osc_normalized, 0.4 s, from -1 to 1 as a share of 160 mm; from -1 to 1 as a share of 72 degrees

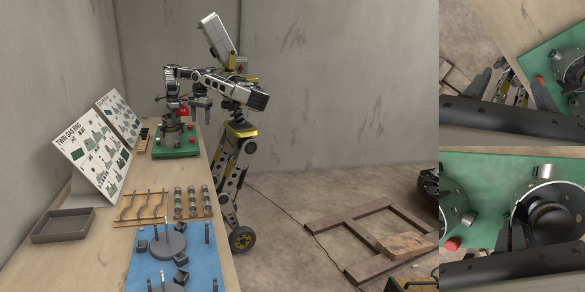R 379 12 119, 0 -1 -100, 11 -99 1, 3. L 290 310 205, 0 0 -100, 60 -80 0, 71. Base. Camera 562 1429 571, -29 -87 -40, -95 31 1

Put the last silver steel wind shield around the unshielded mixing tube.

[0.003, 0.001, -0.061, 0.000, 0.000, 0.000, 1.00, 0.000, 0.000, 0.000, 0.000, 0.000, 0.000, -0.28, 0.000, 0.000, 0.000]
